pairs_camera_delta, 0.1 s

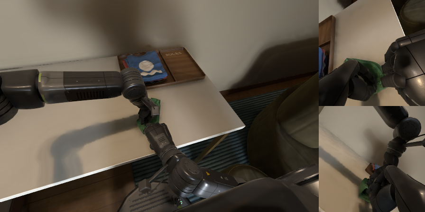R -46 108 528, -31 8 95, -36 -93 -4, 0, tips 21 44 81, 18 47 124, 6 44 75, -10 40 66, -22 39 60. L -66 67 572, -35 74 57, -68 22 -70, 0, tips 15 -42 123, 20 -56 125, 4 -57 124, -12 -51 122, -28 -53 109. Base. Head -17 49. Camera 1325, 5 -60 -80

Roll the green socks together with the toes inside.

R: position x=+0 y=+0 z=+0 rotation rx=+0.0 ry=+0.0 rz=+0.0 thumb thumb_x=+0 thumb_y=+1 thumb_z=+1 index index_x=+0 index_y=+1 index_z=+1 middle middle_x=+0 middle_y=+0 middle_z=+0 ring ring_x=+0 ring_y=+0 ring_z=+0 little little_x=+0 little_y=+1 little_z=+0 | L: position x=-1 y=+0 z=+0 rotation rx=+0.1 ry=+0.0 rz=+0.0 thumb thumb_x=+2 thumb_y=-16 thumb_z=-6 index index_x=+0 index_y=+10 index_z=-4 middle middle_x=+0 middle_y=+4 middle_z=-2 ring ring_x=+0 ring_y=+0 ring_z=+0 | base forward=+0 left=+0 turn_left=+0.0
